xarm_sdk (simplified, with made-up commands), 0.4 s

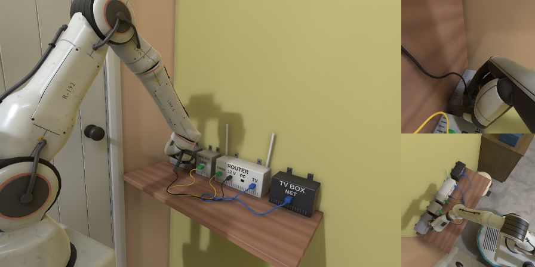R 729 25 865, 76 -12 -64, 16 99 0, 0, tips 27 51 154, 26 80 156, 9 65 88, -14 62 79, -31 60 72. Base. Camera -111 -432 1228, 88 41 -23, 44 -90 5
arm.set_servo_cartesian([729.1, 24.5, 864.6, 179.8, 50.3, 170.5])
arm.set_gripper_position(0)
arm.move_thumb(26.6, 51.1, 154.0)
arm.move_index(25.9, 79.8, 155.9)
arm.move_middle(9.4, 64.6, 88.2)
arm.move_ring(-14.2, 61.6, 78.9)
arm.move_little(-31.3, 59.9, 71.6)
base.move(0.0, 0.0, 0.0)

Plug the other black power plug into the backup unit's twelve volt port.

arm.set_servo_cartesian([730.8, 24.4, 864.8, 179.8, 50.4, 170.5])
arm.set_gripper_position(23)
arm.move_thumb(26.4, 48.1, 154.2)
arm.move_index(25.8, 82.6, 156.3)
arm.move_middle(9.4, 64.2, 87.9)
arm.move_ring(-14.3, 61.8, 78.4)
arm.move_little(-31.5, 60.6, 71.2)
